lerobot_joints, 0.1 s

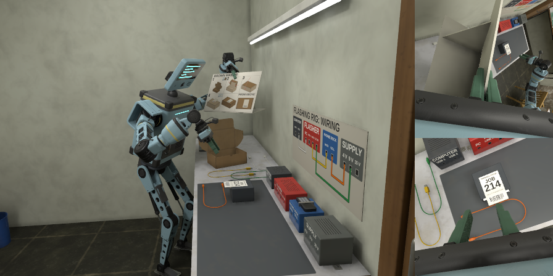R joints 72 51 -26 103 -115 95 10, 566 -348 247, 48 18 -86, 35 -94 0, 44. L joints 132 64 -45 93 -65 108 45, 395 354 581, 47 -51 -72, -18 -85 49, 3. Torso joints 456. Base. Camera 1214 -1642 647, -46 86 -23, 88 46 -6
{"right_j1.pos": 71.9, "right_j2.pos": 50.9, "right_j3.pos": -25.8, "right_j4.pos": 103.4, "right_j5.pos": -115.3, "right_j6.pos": 95.0, "right_j7.pos": 10.2, "right_grip.pos": 40, "left_j1.pos": 132.0, "left_j2.pos": 64.2, "left_j3.pos": -44.8, "left_j4.pos": 93.0, "left_j5.pos": -64.7, "left_j6.pos": 108.1, "left_j7.pos": 45.5, "left_grip.pos": 3, "t1.pos": 456.3, "forward.pos": 0.0, "left.pos": 0.0, "turn_left.pos": 0.0}

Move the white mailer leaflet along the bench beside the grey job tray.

{"right_j1.pos": 71.8, "right_j2.pos": 51.0, "right_j3.pos": -25.7, "right_j4.pos": 103.4, "right_j5.pos": -115.2, "right_j6.pos": 94.8, "right_j7.pos": 10.1, "right_grip.pos": 40, "left_j1.pos": 132.0, "left_j2.pos": 64.1, "left_j3.pos": -44.8, "left_j4.pos": 93.0, "left_j5.pos": -64.6, "left_j6.pos": 108.0, "left_j7.pos": 45.7, "left_grip.pos": 0, "t1.pos": 456.3, "forward.pos": -6.7, "left.pos": 31.6, "turn_left.pos": 2.8}
